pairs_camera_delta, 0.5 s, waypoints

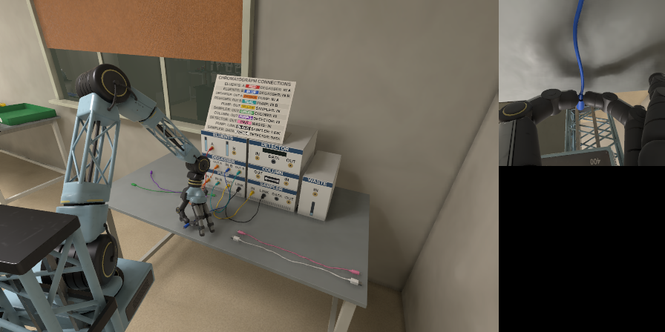R -271 262 1116, -16 98 8, 87 18 -47, 5, tips 0 -17 157, 30 106 171, 0 12 161, -30 99 175. Base. Camera 774, 4 -89 -45

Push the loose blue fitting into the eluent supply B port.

position x=+1 y=-20 z=-10 rotation rx=-0.2 ry=+0.2 rz=-0.2 grip=-5 thumb thumb_x=+0 thumb_y=+6 thumb_z=-4 index index_x=+0 index_y=-6 index_z=+3 middle middle_x=+0 middle_y=-13 middle_z=-8 ring ring_x=+0 ring_y=-5 ring_z=+2 | base forward=+0 left=+0 turn_left=+0.0
